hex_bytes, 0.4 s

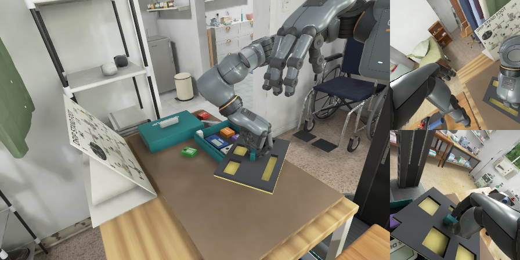R 122 391 525, -1 100 0, 89 1 -46, 8, tips 17 34 123, 25 59 124, 6 58 124, -13 41 57. L 165 143 399, 0 100 0, 86 0 51, 96, tips 17 13 122, 29 -106 123, 6 -107 125, -18 -107 121. Camera 1330, -6 50 86, 99 13 0

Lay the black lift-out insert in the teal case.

9DE6468078017F244FFFF800800800800800800800800800800800800800800800800800800000800800800800800800800800800800800800
